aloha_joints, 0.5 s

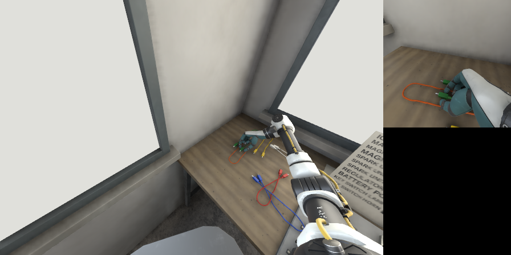R joints 31 48 67 87 -89 -26, 485 -435 15, -26 48 -84, 91 41 -4, 8, tips 15 30 124, 15 63 125, 7 44 74, -10 40 66, -21 40 59. Torso joints 306. Base. Camera 121 -27 592, 71 -20 -68, -25 -97 2
[0.540, 0.833, 1.164, 1.516, -1.551, -0.451, 0.08, 0.015, 0.030, 0.124, 0.015, 0.063, 0.125, 0.007, 0.044, 0.074, -0.010, 0.040, 0.066, -0.021, 0.040, 0.059, 0.306, 0.000, 0.000, 0.000]

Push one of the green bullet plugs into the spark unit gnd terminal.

[0.539, 0.833, 1.163, 1.514, -1.551, -0.452, 0.00, 0.015, 0.036, 0.123, 0.017, 0.056, 0.125, 0.007, 0.044, 0.074, -0.010, 0.040, 0.066, -0.021, 0.040, 0.059, 0.306, 0.000, 0.000, 0.000]
